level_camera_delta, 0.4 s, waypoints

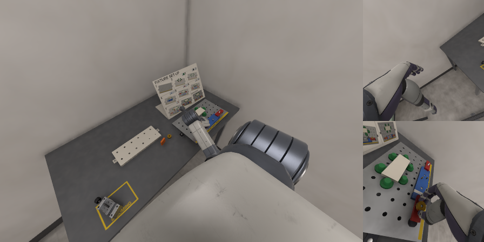R 123 656 481, 0 100 0, 81 0 58, 19, tips 12 30 124, 24 64 125, 6 64 125, -10 43 56, -22 42 51. L -561 236 -238, 0 100 0, 71 0 -71, 96, tips 15 12 123, 21 -106 124, 4 -106 125, -13 -107 122, -28 -104 102. Base. Head -45 50. Camera 720, 0 77 64, 100 0 0

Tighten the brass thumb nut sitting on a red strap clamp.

R501501500500508500485t514534485i496482493m499486494r500499500l501499501 L501500500 E501500
